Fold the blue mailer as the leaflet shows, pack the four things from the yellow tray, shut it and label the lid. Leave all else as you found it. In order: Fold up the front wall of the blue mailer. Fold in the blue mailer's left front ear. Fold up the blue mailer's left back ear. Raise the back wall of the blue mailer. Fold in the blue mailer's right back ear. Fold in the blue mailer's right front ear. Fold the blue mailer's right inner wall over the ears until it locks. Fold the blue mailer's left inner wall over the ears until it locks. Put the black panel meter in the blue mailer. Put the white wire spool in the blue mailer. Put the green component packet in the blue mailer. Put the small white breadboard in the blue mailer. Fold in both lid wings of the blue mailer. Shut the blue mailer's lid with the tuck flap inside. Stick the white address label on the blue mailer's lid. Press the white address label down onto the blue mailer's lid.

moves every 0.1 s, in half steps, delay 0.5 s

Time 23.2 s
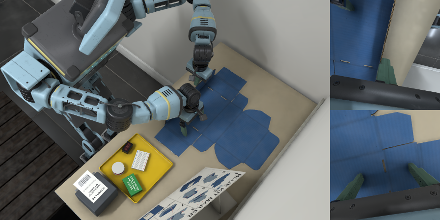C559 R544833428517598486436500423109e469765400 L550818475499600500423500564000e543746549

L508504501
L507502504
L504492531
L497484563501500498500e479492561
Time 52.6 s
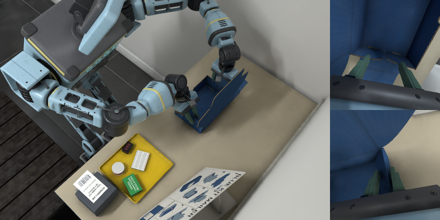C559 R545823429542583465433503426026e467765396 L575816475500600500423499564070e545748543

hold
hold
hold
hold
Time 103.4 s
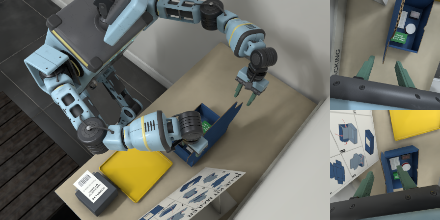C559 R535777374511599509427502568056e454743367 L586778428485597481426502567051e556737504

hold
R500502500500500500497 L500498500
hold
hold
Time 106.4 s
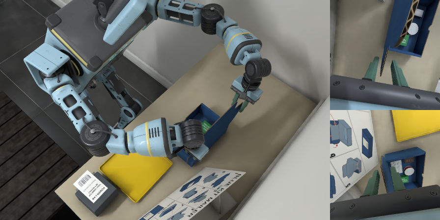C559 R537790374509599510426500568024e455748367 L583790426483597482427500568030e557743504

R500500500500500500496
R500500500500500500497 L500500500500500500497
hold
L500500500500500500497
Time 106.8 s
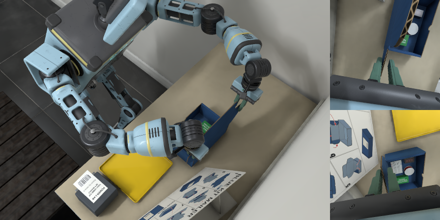C559 R537790374509599510426500568010e455748367 L584790426483597482427500568016e557743504

R500500500500500500497
hold
hold
hold
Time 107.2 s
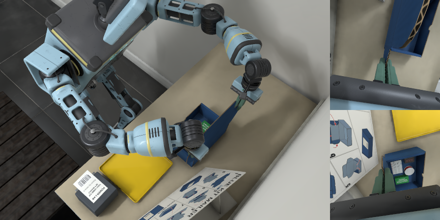C559 R537790374509599510426500568002e455748367 L584790426483597482427500568003e557743504

R493500508499528497500 L492500506497474497500
R488500517498556495500 L483500511495446496500e522484565
R485500525498572495500 L476500513493430496500
R486502527498578493500 L473500512492422497500e511470561
R490502528500580494500 L470502507492418499500e504468550
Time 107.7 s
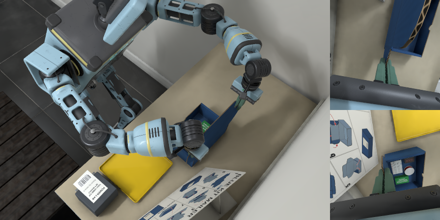C559 R537790374509599510426500568002e455748367 L584790426484597482427500568002e557743504

R492502529500582494500 L469502504490418499500e500468532
R496504530501582492500 L470502500488420498500e495468520
R498504531499580489500 L471502498486422497500
R498506531500576487500 L469504498484424497500
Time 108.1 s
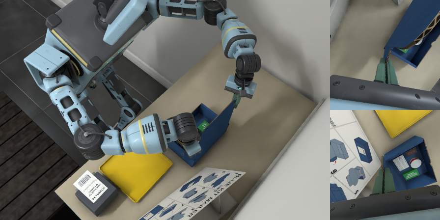C559 R533790379518598500474505596002e449747363 L578790429499596473402505519002e561739518

R500506532500572483500 L470506496480428495500
R500510532498568480500 L472508497477432494500
R496514530494556475500 L472512501472444488500e493482496
R488518530487540470500 L472518507468460483500
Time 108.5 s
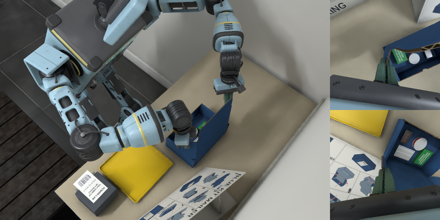C559 R532791386523596487533505594002e448746363 L572791430518594470409505460002e560732523

R482526528478522467500e500502500 L474524514467478474500
R478532526469508466500e501512498 L476532521465492467500
R477536524466500465500e508524503 L478536522466500463500
R476540519465498467500e514528507 L478540520467504461500
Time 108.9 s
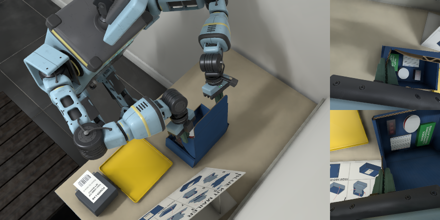C559 R532793391529592473569499572002e450746364 L566793430535588468433500425002e559728522

R482534515468498470500e519524511 L483536513472504465500
R488532511472498478500e528514518 L488532511476504471500
R494518506481498487500e522504516 L492520506486502480500
R499508504
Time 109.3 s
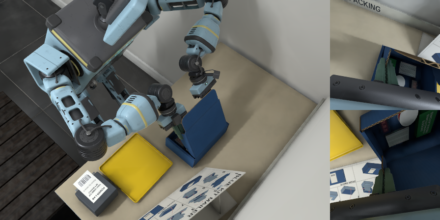C559 R527800397549574453574493566002e450750364 L561799434556567452440494420002e561733525

L499500497
R502500501499500502500
L501500498501502498518
hold
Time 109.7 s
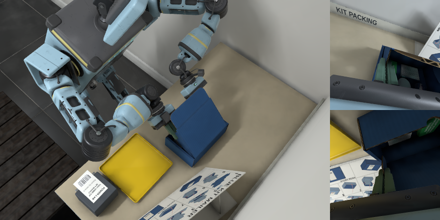C559 R524806399562553442572493569002e454753366 L558806437567545441437493423002e563743523

hold
hold
L502498501500498500510
L489484519501496503500
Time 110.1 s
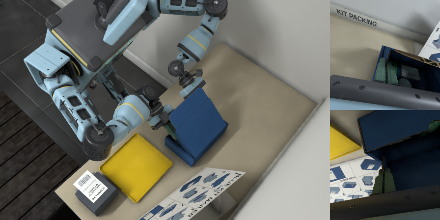C559 R524806399562553442572493569002e454753367 L558806437567544440436493423012e563743522

R501500498 L475466542504496506530
L505456553518498517500e496446566
L551456549532500530500e491434600
L567464525537502540500e490454590
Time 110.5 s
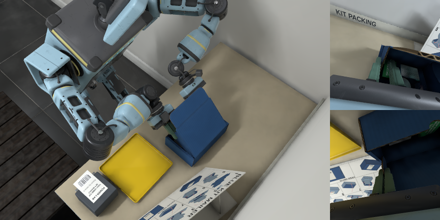C559 R524806399561554442572493570002e455753367 L558805437567544441437493423030e563743522

L557476501538502543500e496488541
L548482485538502543500e503506499
L539488480538504543500e502506463
L532490475538506543500
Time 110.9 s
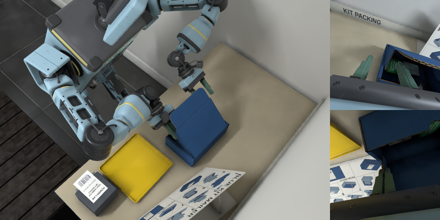C559 R524806399561554442572493569002e455753367 L560797447562559448438496421060e562734536

L524490472538506543500
L507500449533504534500
L481516415523502525500
L463528392516502516500e466520359
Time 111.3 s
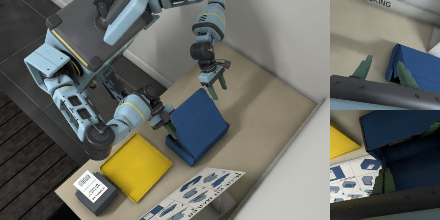C559 R524806399561554441572494569002e455753367 L572793444534589471437498422060e562733538

L456530388513502513500e452524363
L456532400511500510500
L458534414509500510500
L463534428507500509500
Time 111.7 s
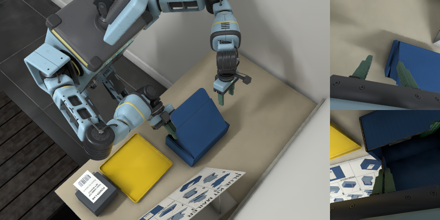C559 R524806399561554441572494569002e455753367 L572793433512599489435499424060e559734516

L469542454504500506500
R500500500501500498518 L476546477
L489532494
hold
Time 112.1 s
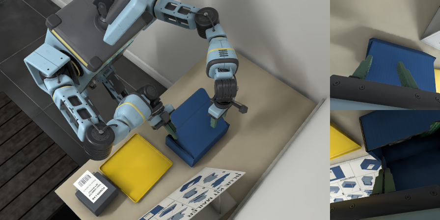C559 R524806399561554442572494569002e455753367 L563800411502600498434500425060e548741488

R500500500
R496496501
R473480512500496500500e491478495
R448464516503494503520e480448491
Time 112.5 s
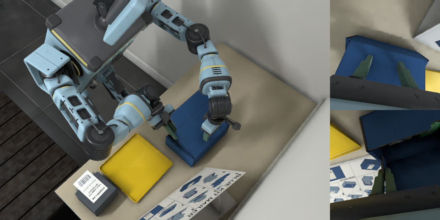C559 R524806399561554442572493569019e455753367 L557808405500600500434500425060e542748480

R432468489510494514500e441442469 L497508501
R430480459521494526500e401454451 L497512503
R442488461532494541500e395484453 L494518504
R460488486541494552500e428516469 L494522506
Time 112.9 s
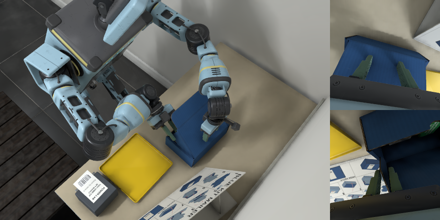C559 R520803401562554443571493571020e454751366 L557808405500600500434500425060e542748480

R486494523540494550500e484518490 L493528508
R506500555534494541500 L494530506
R528510586523494531500 L496528505
R543518604514496520500 L497526501
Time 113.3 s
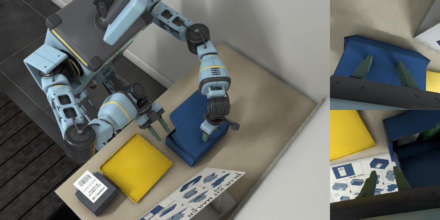C559 R508799395553571454569496572040e437742358 L557809405501600500434501425061e543748480

R551526609511498512500 L500522500
R553532603509500510500e599516568 L500518500
R552542590e585518567 Le501498498
R547546573501500503500e566520559
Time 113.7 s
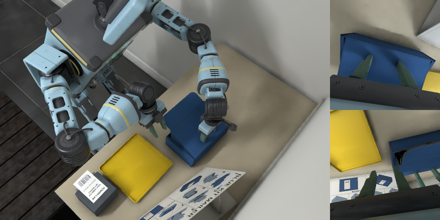C559 R509799408527594477566500575040e442744360 L555813406500600500434500425060e544749482

R529532544e538516536
R512514515
hold
hold
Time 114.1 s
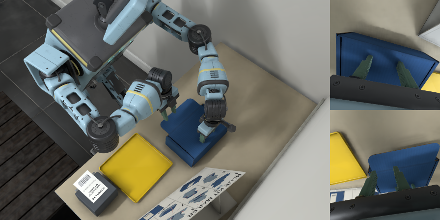C559 R519806428521596482566500575040e463748374 L555815407499600500434499425060e544750482

hold
hold
hold
R501500496
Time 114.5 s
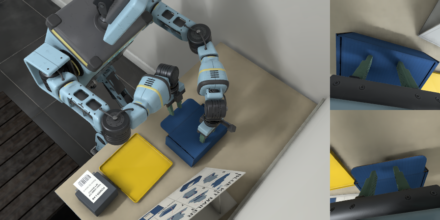C559 R523810433520596482566500575040e469750379 L555815407499600500434499425060e544750482

hold
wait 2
R503528503506504506500 L500510500501504498500
R504552506511508510500 L498512499501508498500
R500554506511506512500 L497512501
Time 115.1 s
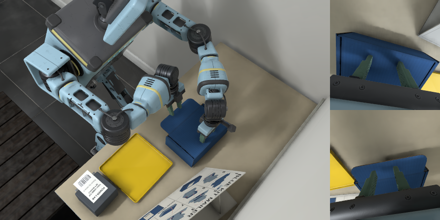C559 R523810433521596482566500575040e468750379 L555815407499600500434499425060e544750482

R496542505509502510500 L497514501
R494542504508500507500
R494550504506500506500 L497516503
R498558499503500503500 L497518503
R503556497498500495500
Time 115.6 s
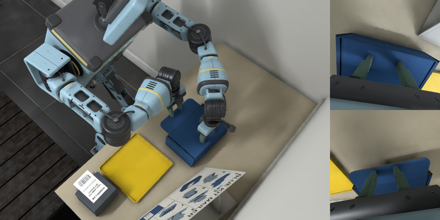C559 R523816434515598486569500573040e469756380 L555815406500600499432500427060e544750482

R506536494483500481500 L496520505
R513508487471500469500 L494518506
R519486483471500467500 L494516506
R525474477478500473500e508472507 L494514506
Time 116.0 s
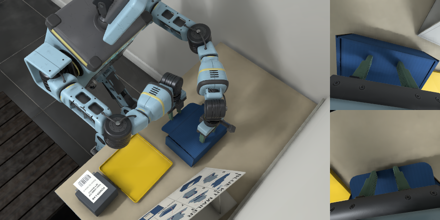C559 R522825435510599490569500573040e469761380 L555815406500600499432500427060e544750482

R528464474483500481500 L494512506
R528458474489500488500 L494512506
R523456476494500494500 L494512506
R522452478 L494512506
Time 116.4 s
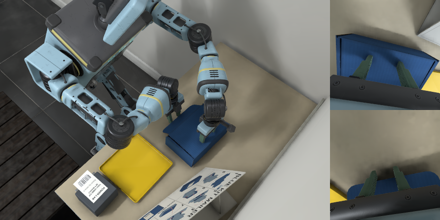C559 R523830434525594476569500573040e471762382 L555815406501600499432499427060e545749483

R520452479498500499500 L496512505
R522452480502500501500 L497512503
R522456480504500501500 L497512501
R522464478505500504500 L499510502
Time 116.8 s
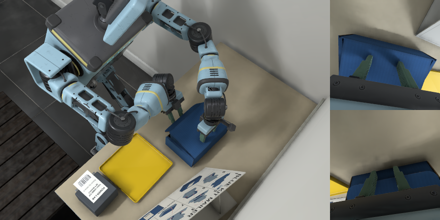C559 R527823430534588468569500573040e471756382 L555812406501600498432500427060e545748483

R522474478506500506500 L499512502
R522484478509500510500 L499512502
R523494476511500512500
R526502473514500513500
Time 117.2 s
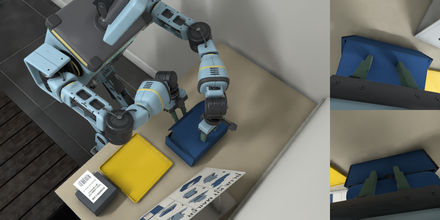C559 R530816427533589469569500573040e470752381 L556810405501600499432500427059e544747482

R517508481513500513500 L492520504
R506512487512500515500 L490524505
R500512494 L490526505
R501510492 L490526505
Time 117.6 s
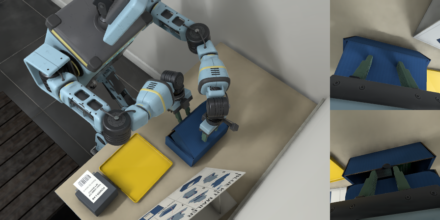C559 R533812425529592473568500573040e469751380 L557809405499600501432500427060e541748479

R500508494510500514500e500500500 L490526505
R497504497507500511500 L492528504
R489496509504500508500 L498516499
R476494519502500507500
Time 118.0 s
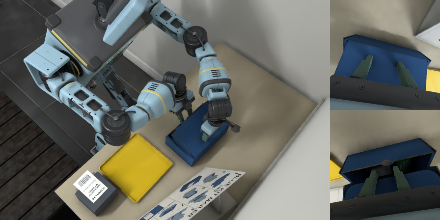C559 R534812424530592474569499573040e469752380 L557809405497600503432501426060e541749478

R476490521501498504500 L499516497
R479486518498498499500 L500522500
R485484514498500499500 L500528500
R491486507 L500528500
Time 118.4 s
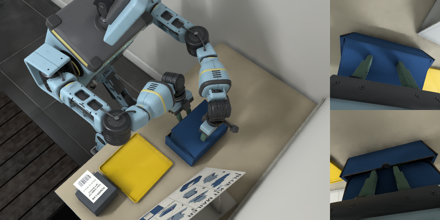C559 R532813425530592473569499572040e469751380 L555812407496600503432500427060e542750480

R497492503 L500522500
hold
hold
hold
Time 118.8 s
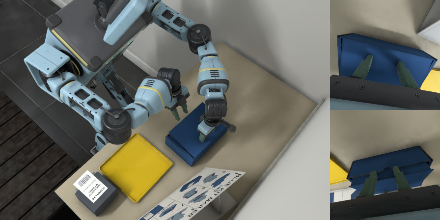C559 R528811429530591472568499573040e470749381 L555815407499600500431500427060e544750482

hold
hold
R464476471498502493504 L500488500502500501493e498486499
R426454445497506484500 L503458503e500472500
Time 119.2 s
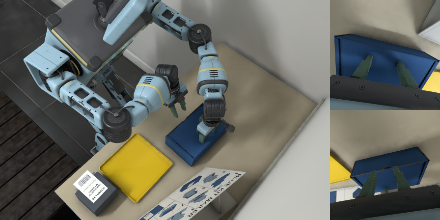C559 R527809430530591472569500573040e470748381 L555815407500600499431499427060e545750483

R406444434496508480500 L512438515502500501493e507460515
R408450435498508480500 L523442531500500500500e520466528
R431464432506510477500 L539466547500500500493e531480546
R453480422514512471500 L547486554e534488554
R477492401517512468500 L548494557500500500493e534490556
R490500382519510469500 L542494555e529492550
